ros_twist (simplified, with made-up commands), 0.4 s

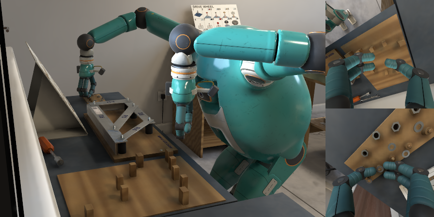R 482 -456 12, 0 0 -100, 63 78 0, 14, tips 0 -16 130, 12 15 131, -12 15 131. L 430 402 137, 0 -1 -100, 51 86 -1, 19, tips 0 19 129, 12 -18 131, -12 -17 130. Base. Camera 830 1262 504, -36 -88 -30, -93 37 1

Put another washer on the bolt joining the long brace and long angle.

right_twist: {linear: {x: 0.000, y: 0.000, z: -0.001}, angular: {x: 0.00, y: 0.00, z: 0.00}}
right_gripper: {position: 0.005}
right_thumb: {thumb_x: 0.000, thumb_y: -0.005, thumb_z: -0.002}
right_index: {index_x: 0.000, index_y: -0.016, index_z: -0.002}
right_middle: {middle_x: 0.000, middle_y: -0.012, middle_z: 0.000}
left_twist: {linear: {x: 0.000, y: 0.000, z: 0.000}, angular: {x: 0.00, y: 0.00, z: 0.00}}
left_gripper: {position: 0.019}
left_thumb: {thumb_x: 0.000, thumb_y: 0.000, thumb_z: 0.000}
left_index: {index_x: 0.000, index_y: 0.000, index_z: 0.000}
left_middle: {middle_x: 0.000, middle_y: 0.000, middle_z: 0.000}
cmd_vel: {linear: {x: 0.000, y: 0.000}, angular: {z: 0.000}}
